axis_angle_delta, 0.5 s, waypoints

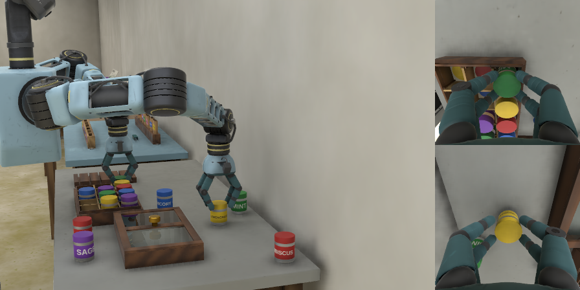R 492 -243 61, 0 0 -100, -98 21 0, 37, tips 19 -27 131, 19 27 131, -19 28 131, -19 -28 131. L 341 131 68, 0 0 -100, 98 -21 0, 25, tips 19 19 130, 19 -22 130, -19 -22 130, -19 20 130. Base. Camera -191 -1530 502, 46 87 -19, 88 -47 -1

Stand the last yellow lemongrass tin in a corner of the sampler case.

right position: -0.2 0.2 0.7; rotation: 0.02 0.12 0.99 0.5; gripper: 1.2; thumb: 0.0 0.6 0.0; index: 0.0 -0.9 0.0; middle: 0.0 -0.9 -0.1; ring: 0.0 0.6 0.0
left position: 0.2 1.2 2.8; gripper: 4.3; thumb: -0.1 1.0 0.0; index: 0.0 -0.9 0.0; middle: 0.0 -0.9 0.0; ring: 0.0 0.9 0.0
